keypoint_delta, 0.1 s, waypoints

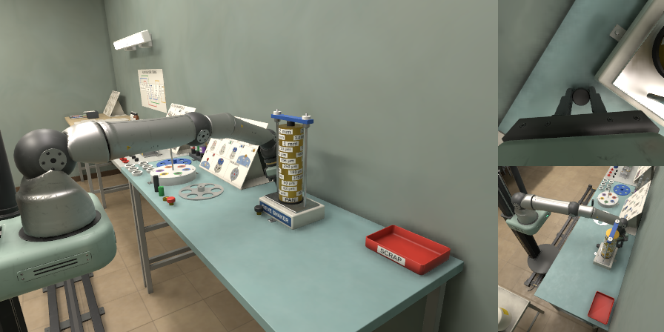R 119 480 1194, 26 96 -9, -31 0 -95, 30. Base. Camera 500, -1 29 96, 100 3 0

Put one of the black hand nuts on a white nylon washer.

R479450500492500471512500529 B500500500
